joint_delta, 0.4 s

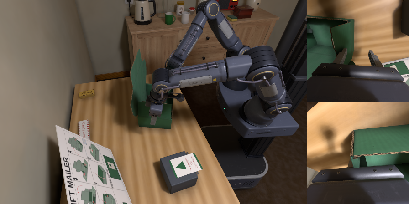R joints -17 45 4 97 -51 39 68, 532 -75 21, 30 -6 -95, 18 98 0, 9. L joints 2 38 4 68 -14 68 -6, 594 217 144, 11 -18 -98, 20 97 -15, 68. Torso joints 403. Base. Camera 627 787 758, -4 -73 -68, -100 6 -1

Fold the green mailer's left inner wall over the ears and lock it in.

R480507472516464466546491 L386506453599410398647497 T499 B500500500
